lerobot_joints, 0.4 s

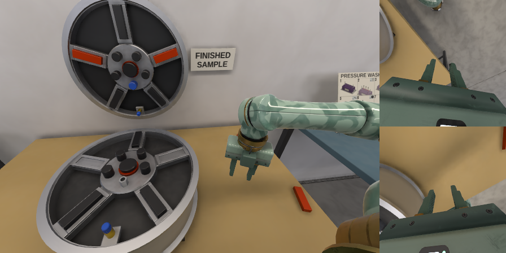R joints 116 84 -100 139 129 -110 -40, 349 -329 161, 0 1 -100, -76 -65 -1, 40. L joints 149 85 -115 117 157 -138 102, 385 423 269, -1 0 -100, -28 96 0, 35. Torso joints 235. Base. Head -32 34. Camera 187 -47 527, 71 -44 -56, -52 -85 0
{"right_j1.pos": 116.2, "right_j2.pos": 84.1, "right_j3.pos": -100.2, "right_j4.pos": 138.8, "right_j5.pos": 129.3, "right_j6.pos": -110.3, "right_j7.pos": -40.0, "right_grip.pos": 36, "left_j1.pos": 149.3, "left_j2.pos": 85.1, "left_j3.pos": -114.7, "left_j4.pos": 117.4, "left_j5.pos": 156.6, "left_j6.pos": -138.0, "left_j7.pos": 102.2, "left_grip.pos": 32, "t1.pos": 235.0, "forward.pos": 0.0, "left.pos": 0.0, "turn_left.pos": 0.0, "pan.pos": -31.7, "tilt.pos": 34.0}

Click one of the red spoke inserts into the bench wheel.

{"right_j1.pos": 115.3, "right_j2.pos": 105.2, "right_j3.pos": -103.3, "right_j4.pos": 138.7, "right_j5.pos": 123.9, "right_j6.pos": -112.1, "right_j7.pos": -62.7, "right_grip.pos": 39, "left_j1.pos": 151.6, "left_j2.pos": 84.9, "left_j3.pos": -116.3, "left_j4.pos": 117.4, "left_j5.pos": 157.4, "left_j6.pos": -138.6, "left_j7.pos": 102.7, "left_grip.pos": 32, "t1.pos": 232.2, "forward.pos": 0.0, "left.pos": 0.0, "turn_left.pos": 0.0, "pan.pos": -31.6, "tilt.pos": 34.0}
